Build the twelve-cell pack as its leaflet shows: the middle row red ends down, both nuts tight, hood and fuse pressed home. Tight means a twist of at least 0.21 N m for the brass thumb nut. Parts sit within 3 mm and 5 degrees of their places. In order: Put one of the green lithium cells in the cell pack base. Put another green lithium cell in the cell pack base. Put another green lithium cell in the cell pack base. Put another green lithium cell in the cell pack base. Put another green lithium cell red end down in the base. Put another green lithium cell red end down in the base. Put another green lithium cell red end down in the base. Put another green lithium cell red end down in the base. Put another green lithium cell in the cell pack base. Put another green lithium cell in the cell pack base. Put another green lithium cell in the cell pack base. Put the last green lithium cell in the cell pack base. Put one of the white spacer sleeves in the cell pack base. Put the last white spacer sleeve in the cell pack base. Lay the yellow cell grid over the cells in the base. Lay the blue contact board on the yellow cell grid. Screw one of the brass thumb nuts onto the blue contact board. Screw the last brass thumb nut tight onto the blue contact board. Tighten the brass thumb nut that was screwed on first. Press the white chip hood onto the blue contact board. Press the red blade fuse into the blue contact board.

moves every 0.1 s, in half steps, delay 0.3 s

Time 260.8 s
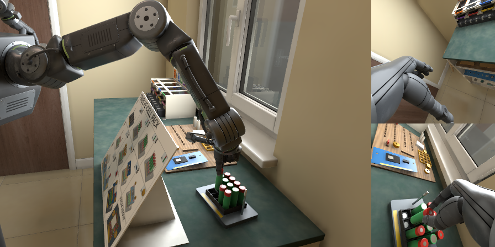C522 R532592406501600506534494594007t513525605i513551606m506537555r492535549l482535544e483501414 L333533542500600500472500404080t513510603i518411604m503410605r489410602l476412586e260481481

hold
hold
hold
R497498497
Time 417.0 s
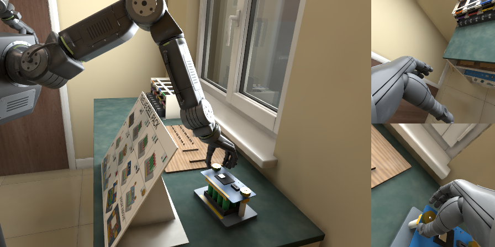C522 R533597422500600500591500542050t511502604i518564605m503564605r489563603l477566592e478490427 L333533542500600500472500404080t513510603i518411604m503410605r489410602l476412586e260481481

hold
Rt503508500
hold
R495498495t502505500
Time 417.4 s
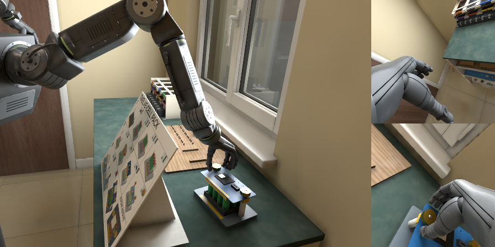C522 R533597422500600500591500542041t511510604i518564605m503564605r489563603l477566592e478491426 L333533542500600500472500404080t513510603i518411604m503410605r489410602l476412586e261480481

R488498490t502505500
R486498490500476500500t502505500e504508509
R488498490500438500500t502504500e513524504
R491498493500404500500t501502500
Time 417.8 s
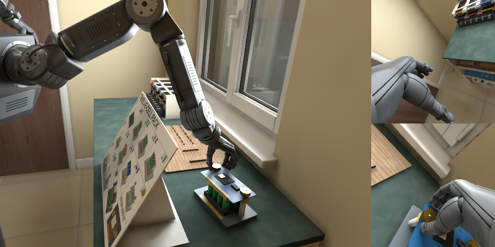C522 R533597421500600500590500543038t512513604i518564605m503564605r489563603l477566592e478491426 L333533541500600500472500404080t513510603i518411604m503410605r489410602l476412586e260480481

R491500495499386502500t500499500
R491500493499402502500t499498500
R491500493499436502500
hold
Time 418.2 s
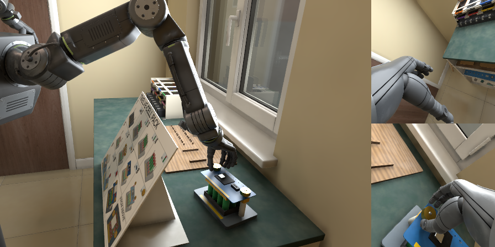C522 R532597421501600499571500570035t514517605i518564605m503564605r489563603l477566592e479493427 L333533542500600500472500404080t513510603i518411604m503410605r489410602l476412586e260480481

hold
hold
hold
Rt500501500i500499500r500499500
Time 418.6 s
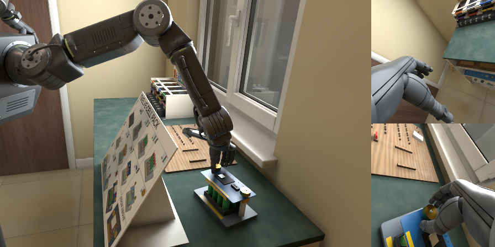C522 R531597420500600499542501591036t513515604i518564605m503564605r489563603l477566592e482499425 L333533541500600500472500404080t513510603i518411604m503410605r489410602l476412586e260480481

Rt500505500i500495500m500495500r500494500l500496500
hold
Rt500505500i500495500m500495500r500494500l500495500
Rt500504500i500495500m500495500r500494500l500495500
Rt500504500i500495500m500495500r500494500l500495500
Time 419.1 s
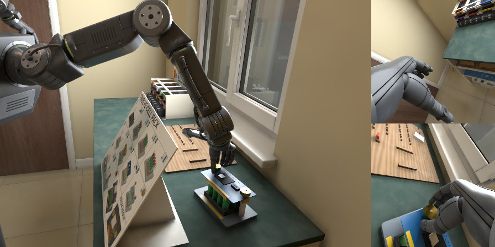C522 R531597420500600499542501591031t513518605i518561605m503561605r489560603l477564592e482499425 L333533541500600500472500404080t513510603i518411604m503410605r489410602l476412586e260480481

Rt500499500i500499500m500495500r500494500l500495500
Rt500501500i500498500m501500500r500497500l500494500
Rt500510497i499494498m501499499
Rt501518495i499491497m500497498
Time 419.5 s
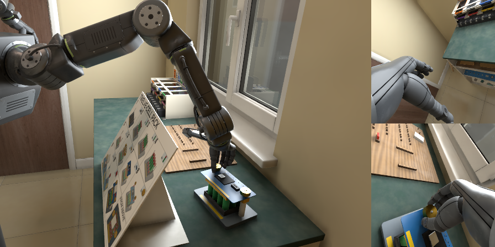C522 R531597420500600499542501591023t513521605i518557606m503556605r489553603l477558592e482499425 L333533542500600500472500404080t513510603i518411604m503410605r489410602l476412586e260480481

Rt501516496
Ri500491498m500496499
Ri500490498
Rt501515496
Rt502516495i499490497
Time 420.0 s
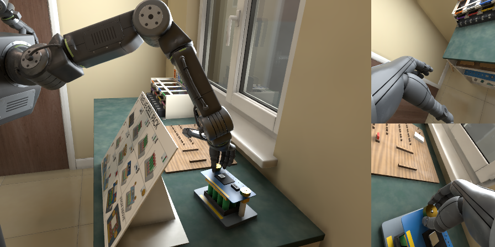C522 R531597420500600499542501591021t513523604i518556606m503556605r489550603l477552592e482499425 L333533541500600500472500404080t513510603i518411604m503410605r489410602l476412586e260480481

Rm500495499
Rt502517495
Ri499489497m500495498
hold
Rt502518494
R500498500
hold
Rt502519494i500488496
Rt502520493
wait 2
R500498500502514501500t503524491i499486496m501494498
R501500502502528501500t504535483i499480492m501490496
R501500502502538501500t505537481i498479491
R501500502500544500500t505539480i498478491m500489496r500498500l500498500
R502500501500544500500m500488495e488478505
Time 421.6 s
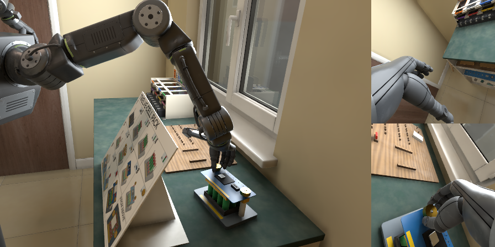C522 R531597420500600499543501590020t513523604i518555605m503555605r489550603l477552592e482499425 L333533541500600500472500404080t513510603i518411604m503410605r489410602l476412586e261480481

R504500501500542500500
R502498501500532500500i493483493
Rt507537481i492487495m501487495
Rt509535482i493488494m501485494
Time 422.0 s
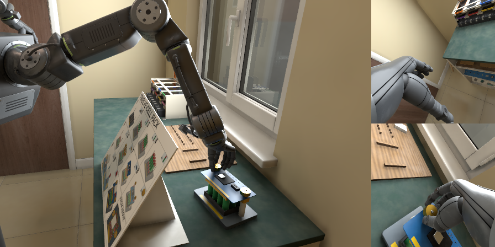C522 R531597420500600500564500577016t512524604i525550604m503555605r489549603l476551592e481496426 L332533542500600500472500404080t513510603i518411604m503410605r489410602l476412586e260480481

Rt509531484r500498499
Rt509530485i497487494
Rt508529486i498487495
R504500493t507529486
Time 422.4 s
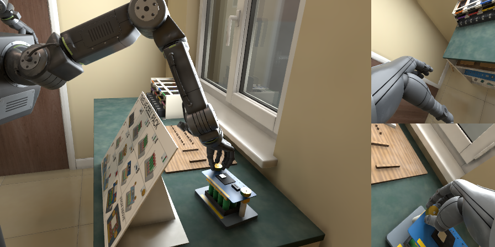C522 R531597421500600500571500570015t510526604i520550605m502558606r489549603l476550592e480494426 L332533542500600500472500404080t513510603i518411604m503410605r489410602l476412586e260480481

Rt505523490i498490496m502487495
Rt501508498i499496499m501496499r500499500
R504498495t499500500i500499499m500501500r500501500l500501500
Rt499499500i500499499r500502500l500502500
Rt500499499i499500499m499502500r500503500l500503500
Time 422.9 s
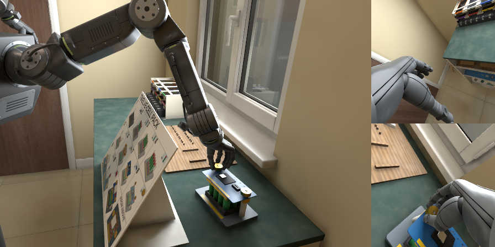C522 R531597421500600500571500570016t513527604i519551605m502558606r489549602l476550592e480494426 L332533542500600500472500404080t513510603i518411604m503410605r489410602l476412586e260481481

Rt500499500i499500500m500502500r500503500l500503500
Rt499494500i499504500m500505500r500507500l500507500
Rt499490500i499509500m501507500r500512500l499512500
Rt500492500i499510500m501504500r500511500l500510500
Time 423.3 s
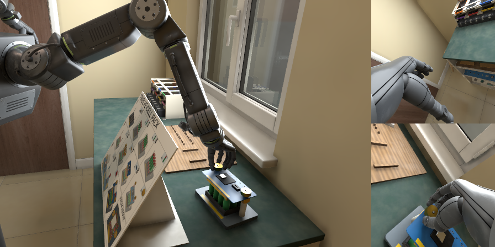C522 R531597421500600500572500569021t513523604i520554605m501560606r489551602l476553592e480494426 L333533542500600500472500404080t513510603i518411604m503410605r489410602l476412586e260481481

Rt500496500i498507500m501500499l501506500
R498498499500498500500i499501500
R500498500500488500500
R502500499500476500500m501499500r501500500
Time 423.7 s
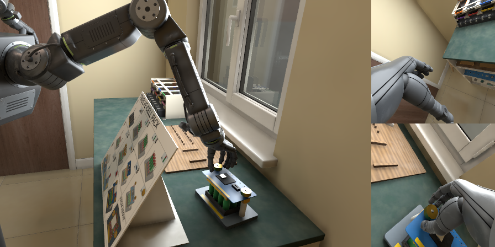C522 R532597420500600500572500569037t512515604i519564605m502566606r489563603l476564592e480494426 L333533541500600500472500404080t513510603i518411604m503410605r489410602l476412586e260481481

R504500499500470500500
R505500497500470500500
R502500499500478500500
hold
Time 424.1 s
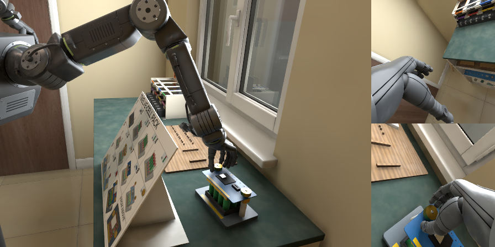C522 R532597420499600500567501575037t512514604i518564605m503564605r489564602l477565592e480495426 L333533542500600500472500404080t513510603i518411604m503410605r489410602l476412586e260481481

hold
hold
hold
Rt500502500i500498500m500498500r500497500l500499500
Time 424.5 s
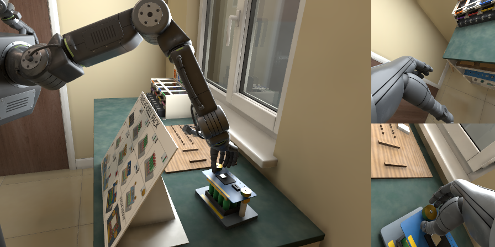C522 R533597420499600499558501582037t512514604i518564605m504564605r490564602l477565592e481498426 L333533541500600500472500404080t513510603i518411604m503410605r489410602l476412586e260481481

Rt500505500i500496500m500495500r500494500l500496500
Ri500496500
Rt500504500i500496500m500495500r500494500l500496500
Rt500503500i500496500m500495500r500494500l500496500
Rt500499500i500496500m500496500r500494500l500496500
Ri500496500m500495500r500494500l500495500
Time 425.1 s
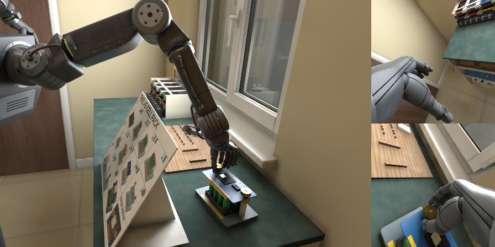C522 R533597420499600500557501582029t512518604i518560605m504560605r490559602l477562592e482498425 L333533542500600500472500404080t513510603i518411604m503410605r489410602l476412586e260481481

Ri500496500m500495500r500494500l500495500
Ri500501500m500495500r500494500l500494500
Rt501508499i500497499m500499499r500500499
R497498497t502516497i499493498m500498498
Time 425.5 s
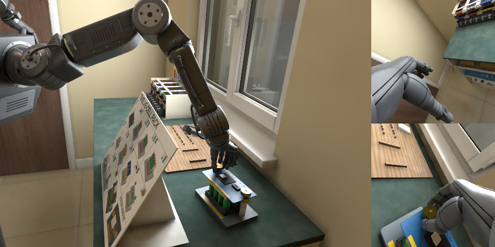C522 R533597420499600500557501582025t512518604i518556605m504554605r490552603l477557592e482498425 L333533542500600500472500404080t513510603i518411604m503410605r489410602l476412586e260481481

Rm500497498
Rt501513497m500496498
Rt501513497i500491498m500493498r500498500l500498500
hold
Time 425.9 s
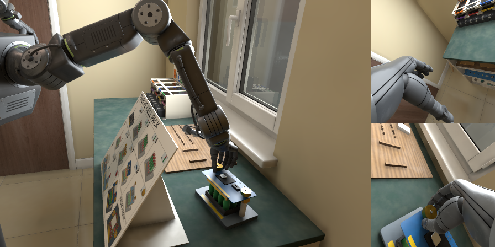C522 R533597420499600499557501582022t512520604i518555605m503554605r490549602l477552592e482498425 L333533542500600500472500404080t513510603i518411604m503410605r489410602l476412586e260481481

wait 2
R496498499502514499500t501517495i499490497
R496496499502528499500t502526491i499486495m501491497
R496496499501540498500t503528490i499485494m501491496
R496496499500542500500t503529489i499483494m501489495r500499501l500499500
R498498499500532500500m500488495e493484504
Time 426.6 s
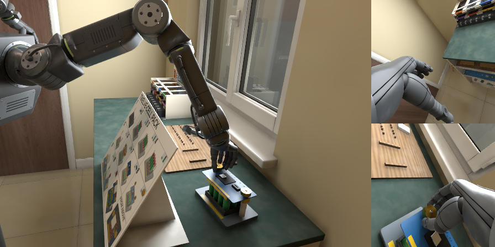C522 R533597421499600500558500581021t512520604i518554605m503553605r490548602l477549592e481497425 L333533542500600500472500404080t513510603i518411604m503410605r489410602l476412586e260481481

R499498498m500487495
Rt507530488
Rt509533486i498482493m501486494
Rt510535484i498481492m501485493
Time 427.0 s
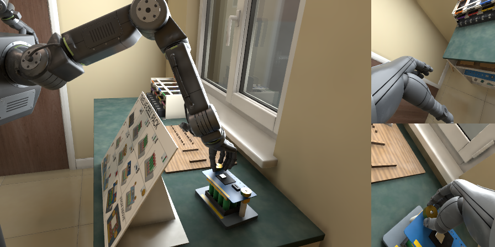C522 R532597421500600500572500569019t510522604i518553605m504554606r490547602l477549592e480495427 L333533542500600500472500404080t513510603i518411604m503410605r489410602l476412586e260480481

hold
R499498496498504499500t510534485
R502498494498516499500m501485494
R502498494500530500500t510533486i502482493m501486494
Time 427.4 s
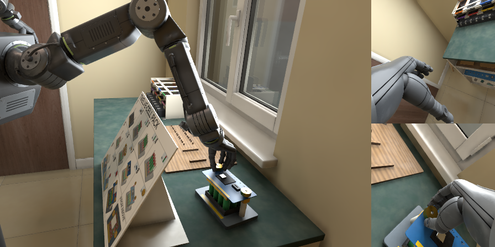C522 R532597421500600501576499565019t508522604i516553605m503554606r490547603l477548592e480494426 L333533542500600500472500404080t513510603i518411604m503410605r489410602l476412586e260480481

R502498494500528500500t510532487
Rt510531487i500484493
Rt509529488i498485494
Rt509527489m502488495
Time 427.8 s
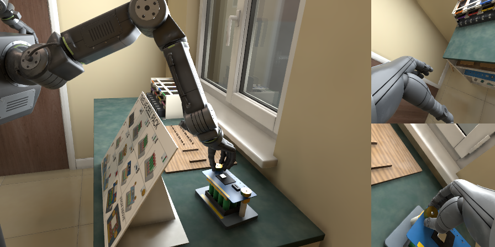C522 R532597421500600500580500560019t509522604i516552605m502554606r490547603l477548592e479493427 L333533542500600500472500404080t513510603i518411604m503410605r489410602l476412586e260480481

Rt509526490i498485494
hold
R499498498500504500500
R499498498500514500500t509526491
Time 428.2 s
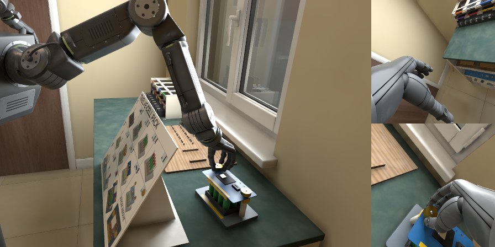C522 R532597421500600500584500554018t510522604i520552605m503554606r490547603l477548592e479493428 L333533542500600500472500404080t513510603i518411604m503410605r489410602l476412586e260480481

R499498498500526500500
R499498498500524500500
Rt511526490
hold
Rt513527490
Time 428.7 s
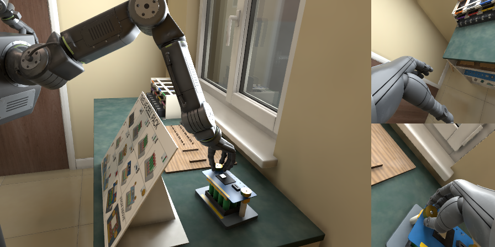C522 R533597421500600500587500549019t509522604i520552605m503554606r490547603l477548592e479492429 L333533542500600500472500404080t513510603i518411604m503410605r489410602l476412586e260480481

Rt513529488i497484494m500486494
hold
Rt511523493i498488496m501489496
R499496496t504508499i499496499m501496499
Rt500499500i501500500m501500500r500501500l500501500
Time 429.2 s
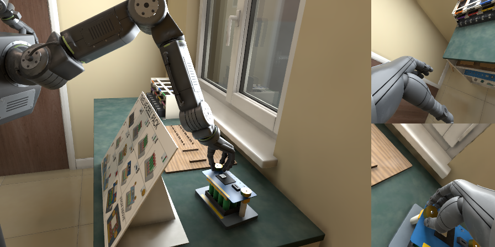C522 R532597421500600500590500544018t509522604i519552605m503554606r490547603l477548592e478492430 L333533542500600500472500404080t513510603i518411604m503410605r489410602l476412586e260480481

R499496496t500499500i500501500m500501500r500502500l500502500
Rt500498499i500502499m500502499r500503500l500503500
Ri499502499m500502499r500503500l500503500
Rt501496500i499505500m500505500r500507500l500507500
Rt502494501i499509500m500508500r500510500l500510500
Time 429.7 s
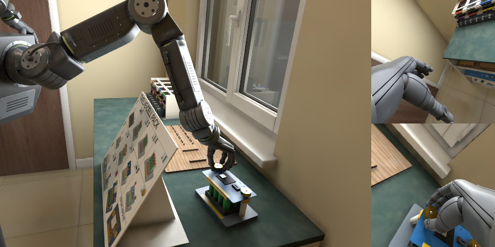C522 R532597421500600500590500543023t508520604i520554606m503556607r490548603l477550592e478492430 L333533542500600500472500404080t513510603i518411604m503410605r489410602l476412586e260480481

Rt503496501i498508500m500506500l499512500
Ri499504500m500503499r500509500l500509500
R498494499t502500500i499500500
R498478499e490484497
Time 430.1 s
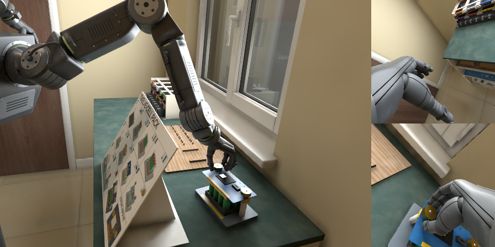C522 R533597420500600500590500543034t510515604i519562605m503563606r490557603l477559592e478492430 L333533541500600500472500404080t513510603i518411604m503410605r489410602l476412586e260480481

R498456501e481470501
R497440512e471458508
R495436526e466454517
R494452536
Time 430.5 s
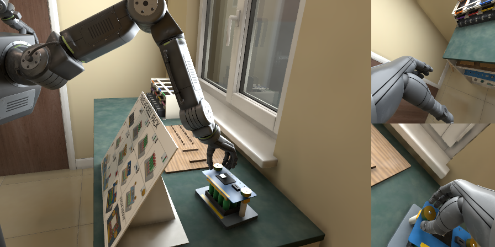C522 R533595421500600500590500543036t512515604i518563605m503564605r490564603l477566592e478491430 L333533542500600500472500404080t513510603i518411604m503410605r489410602l476412586e260480481

R494472542
R495488532
R497496518
hold
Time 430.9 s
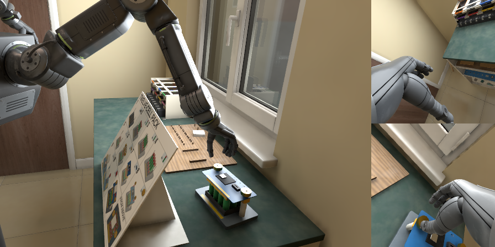C522 R532586425500600500590500543036t512515604i518563605m503564605r490564603l477566592e473484432 L333533542500600500472500404080t513510603i518411604m503410605r489410602l476412586e260480481

hold
hold
hold
hold
Rt500497500i500504501m500501500r500499499
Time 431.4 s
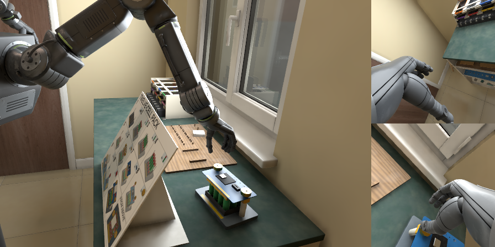C522 R532586428500600500590500543036t512515604i518563605m503564605r490564603l477566592e472483434 L333533541500600500472500404080t513510603i518411604m503410605r489410602l476412586e260480481

Rt500490501i501512501m501508501r500488494l501496500
Rt500481500i501519500m501517501r501474480l504478492
Rt501479499i502518499m502521500r502473465l506469476
Rt501484498m502517499r502485463l504475464
Ri501507498r501496476l501491470
Ri500503499r500500490l500499483
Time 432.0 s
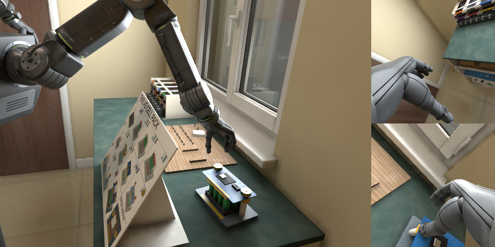C522 R532586428500600500590500543057t512505605i519576606m504573606r490549594l478557591e472483434 L333533542500600500472500404080t513510603i518411604m503410605r489410602l476412586e260480481

Rr500500496
R498498506t500507501i500497500m500498499l501500497
R495498534499490498500t499513502i500491501m500492500
R493498569497478497500t499508501i500489500m500488500l500500499e491496524
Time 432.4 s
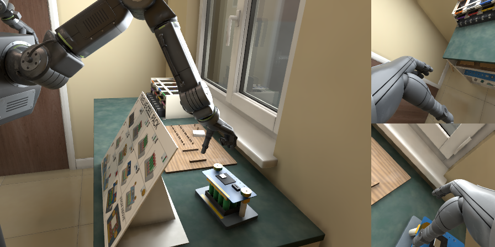C522 R532586428500600500590500543081t513490603i520587605m506589605r492534558l482533553e472483434 L333533542500600500472500404080t513510603i518411604m503410605r489410602l476412586e260480481

R489498605497466497500t500505500i500494499m500489500e488496534
R486500629495460496500t500503500i500497498m500495500e487498540
R485502641495456496500t500503500i500501499m500497500
R484508645495452496500
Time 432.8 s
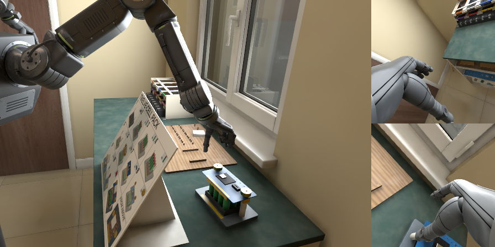C522 R532586432501600500588499547068t512499605i520578607m506582605r492534556l482533550e471483436 L333533541500600500472500404080t513510603i518411604m503410605r489410602l476412586e260480481

R484514643495450495500t500506500i500498500m500496500r500500499l500500499
R483522641497448495500t500499500i500499500m500499500r499500500l501500500e501528546
R484528637498448493500t500504500i500497500m500497500r500500499l500500499e506538545
R486532631498448493500t500499500i501500500m500501500r500500501l500500501e502546559
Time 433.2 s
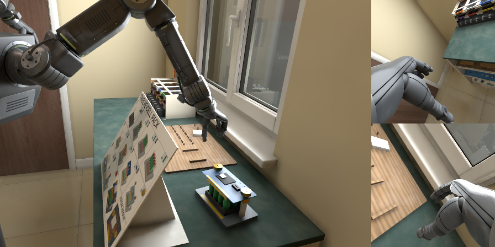C522 R530586451503600497577500564061t512502605i520576605m506576605r492534556l482533550e469483443 L333533542500600500472500404080t513510603i518411604m503410605r489410602l476412586e260480481

R487534625498448493500e490560587
R487534619498448493500i500501500e478572606
R485534612500448494500e472582606
R484534608500448494500l500500499e468586597
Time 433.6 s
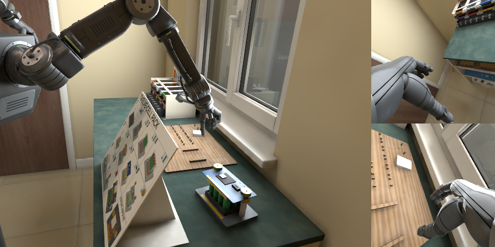C522 R528591476507600495553500585055t512505605i520574605m505573605r492534555l482533550e469489451 L333533542500600500472500404080t513510603i518411604m503410605r489410602l476412586e260481481

R484534606500448492500e470592585
R486536606500448492500e470600575
R486542606500454494500e471612567
R487548604500462494500e471622558
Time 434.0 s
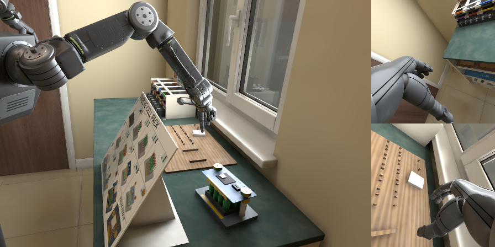C522 R527596495512599496527500596058t512504605i520574605m506574605r492534556l482533551e465500468 L333533542500600500472500404080t513510603i518411604m503410605r489410602l476412586e260480481

R486552594501474496500e473618544
R488550580e477604531
R489536553e485574517
Re491540508
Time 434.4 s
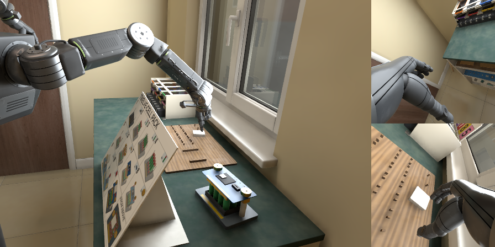C522 R525602512516599499502500600058t512504605i520574605m506574605r492534556l482533550e460517479 L333533542500600500472500404080t513510603i518411604m503410605r489410602l476412586e260480481

hold
hold
hold
hold
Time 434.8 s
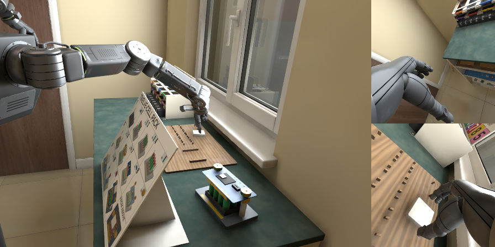C522 R524609522517599500496500600058t512504605i520574605m506574605r492534556l482533550e457530483 L333533542500600500472500404080t513510603i518411604m503410605r489410602l476412586e260480481

R501510498
R501520496500498500500e503528497
R500526494e502538499
R499526496e498540499
R499518498e498528499
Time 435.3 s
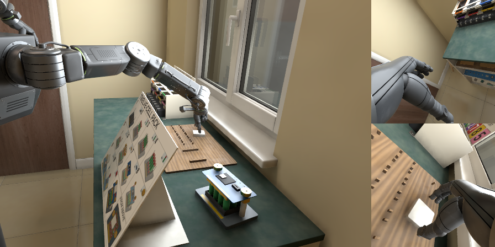C522 R524609523517598501496500600058t512504605i520574605m506574605r492534556l482533550e457531483 L333533542500600500472500404080t513510603i518411604m503410605r489410602l476412586e260481481

hold
R499504498
hold
hold
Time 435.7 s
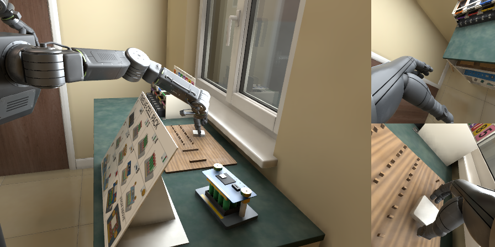C522 R524614522517599501495500600058t512504605i520574605m506574605r492534556l482533550e457536483 L333533542500600500472500404080t513510603i518411604m503410605r489410602l476412586e260480481

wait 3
Rt500503500i500495500m500495500
hold
Ri500495500m500495500
Rt500503500i500495500m500495500
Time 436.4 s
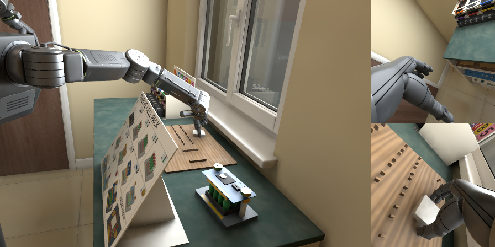C522 R524615522517598501495500600058t512504605i520574605m506574605r492534556l482533550e457536483 L333533542500600500472500404080t513510603i518411604m503410605r489410602l476412586e260480481

Rt500503500i500495500m500495500
Rt500503500i500495500m500495500
Rt500503500i500495500m500495500
Rt500504500i500495500m500495500
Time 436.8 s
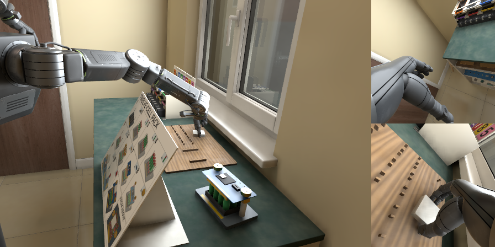C522 R524615522517598501495500600049t512507605i520568605m505568605r492534556l482533550e457536483 L333533542500600500472500404080t513510603i518411604m503410605r489410602l476412586e260480481

Rt500500499i500499500m500499500
Rt501508499i500497499m500498499r500500499
Rt501515498i499494499m500495498r500500497l501500498
Rt501519497i499492498m499492497
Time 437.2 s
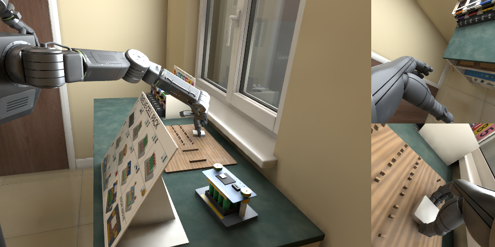C522 R524615522517598501495500600042t512509605i520563605m505563605r492534556l482533550e457536483 L333533542500600500472500404080t513510603i518411604m503410605r489410602l476412586e260480481

Rt501518498r500500497l501500498
Rt501519497i499489498m500490497l501500498
Rm500490498r500500498
Rr500500498l500500498
